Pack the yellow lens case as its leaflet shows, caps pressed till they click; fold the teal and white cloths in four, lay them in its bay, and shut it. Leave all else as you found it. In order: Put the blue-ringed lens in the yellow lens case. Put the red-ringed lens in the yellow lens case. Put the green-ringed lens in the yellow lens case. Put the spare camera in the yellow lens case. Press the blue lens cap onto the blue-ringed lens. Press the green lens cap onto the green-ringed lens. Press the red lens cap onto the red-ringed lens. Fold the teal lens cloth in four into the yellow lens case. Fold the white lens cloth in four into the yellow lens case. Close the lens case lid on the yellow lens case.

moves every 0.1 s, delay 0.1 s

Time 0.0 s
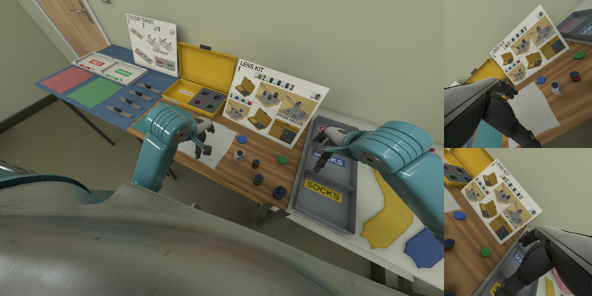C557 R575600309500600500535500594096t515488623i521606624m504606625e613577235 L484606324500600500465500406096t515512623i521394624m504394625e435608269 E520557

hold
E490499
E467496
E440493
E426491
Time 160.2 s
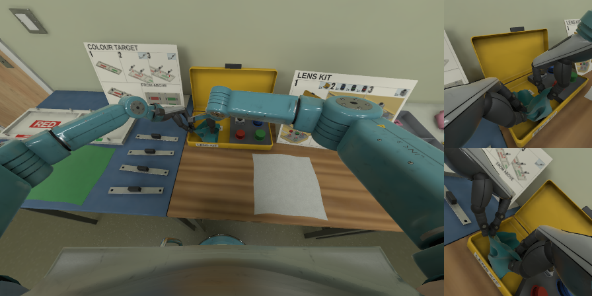C555 R488614356496600492484507599000t515535624i521549625m504552625e559554304 L467614357551583478468494405000t513463625i521453625m504452624e397565286 E500555

R502514523501499502500 L502513524502501506500
R502518520502499502500 L502517521504500506500
R502521518503499502500 L502519519505499505500
R501521516504499503500 L502521517506499505500
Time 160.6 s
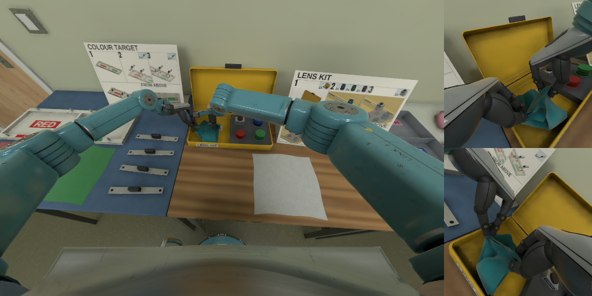C555 R489621365493599492483506598000t515535624i521549625m504552625e554558302 L468621367544587480467495406000t513463625i522453624m504452624e407566291 E500555

R501521514504500503500 L502521516506499505500
R501516510504500502500 L502517512504499504500
R501511507 L501511507503499502500
R501505503 L501505503t502491497i499505498
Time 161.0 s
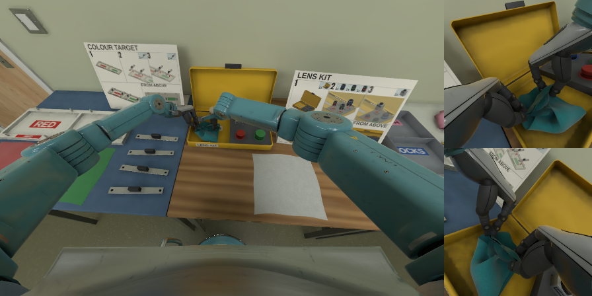C555 R489628371490599497482501598000t515535624i521549625m504552625e551562301 L468628373539591486468499405000t513463625i522453624m504452624e413569293 E500555

R500502501 L500502501t502494498i499503499m500500501
hold
hold
hold
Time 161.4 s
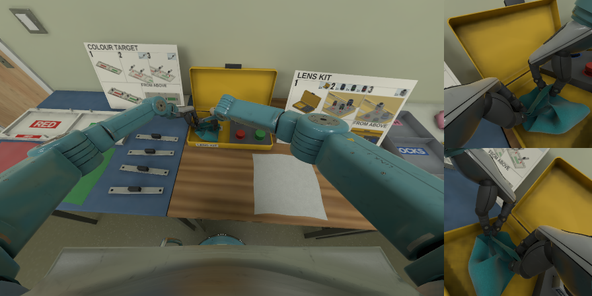C555 R489629372490599498482500598000t515535624i521549625m504552625e551562301 L469629374539591487469500405000t513463624i521452625m504452625e414569293 E500555

Lm500499500
Rt501503499i499500500m500502500 Lt502497499i500499500m500496500
Rt500497500i500509501m500508501 Lt502504500i500490501m500488501
Rt500493501i500515501m500512501 Lt502508500i500484501m500487500
Ri500514501m500510501 Lt502508500i500483501m500488500
Ri500508500 Li500490500m500493500
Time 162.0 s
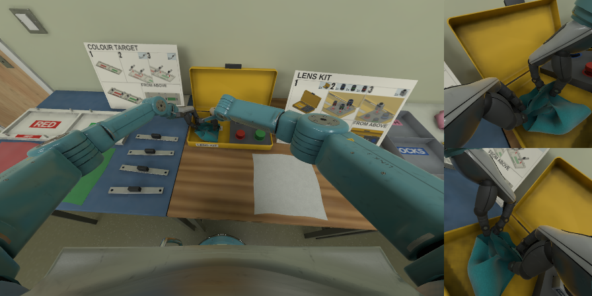C555 R489629372490599498482500598014t515531624i521560626m504562625e551562301 L469629374539591487469500405013t515468624i521441626m504440625e414569293 E500555

Rt500498500
hold
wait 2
L500500501
R500500503501500501500 L500500504501500500500
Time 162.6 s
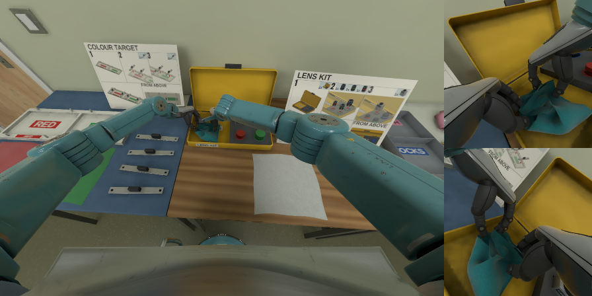C555 R489629372490599498482500598021t515528624i521565626m504565626e551562301 L469629374539591487469500405022t515472624i521435626m504435625e414569293 E500555

R501500507502500501500 L500500508502499500500
R501500510503500501500 L501500510503498499500
R501499512505500501500 L501499512504498499500
R501497513506501501500e496497501 L500498513505498499500
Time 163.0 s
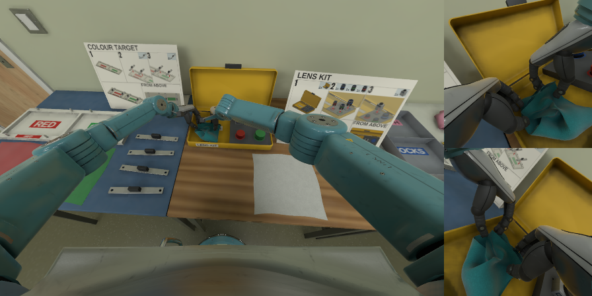C555 R490629375489599501482497598022t515528624i521565626m504565626e549563300 L469629377540591491470503405022t515472624i521435626m504435625e417569294 E500555

R500495513506501501500 L501495513506497498500
R500490512506501501500 L500490512505497498500
R501484510505500501500 L500483510504498499500
R501474506501500500500 L500473506501500500500
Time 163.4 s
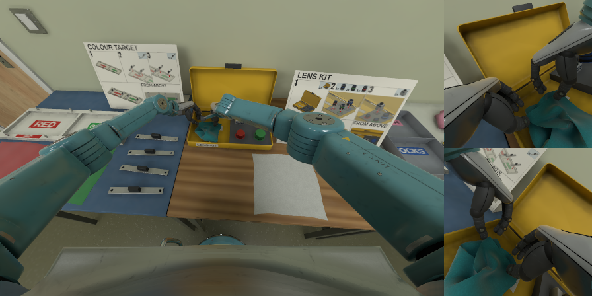C555 R490626380488599510483488598022t515528624i521565626m504565626e549561301 L469626383542591499474511404022t515472624i521435626m504435625e418568295 E500555

R500467500497500499500 L500467500498501501500e487481505
R499464491494499499500 L500464491495503501500e482477504
R499467485492499499500 L499467484493503502500e481480501
R499479488 L499480487495502502500e487488500
